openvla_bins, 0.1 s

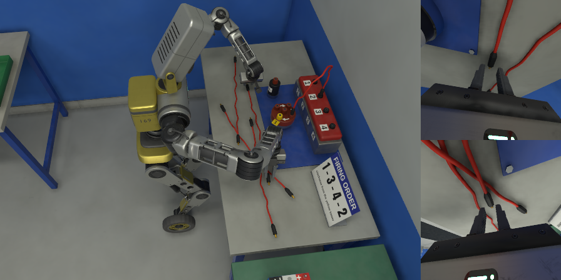R 259 151 1454, 1 85 53, 100 -1 0, 22. L 200 -300 1750, -5 15 99, -99 10 -6, 26. Base. Camera 2168, -1 -55 -84

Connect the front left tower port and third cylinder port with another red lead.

127 133 132 128 127 125 52 128 131 133 128 128 128 61 128 128 128
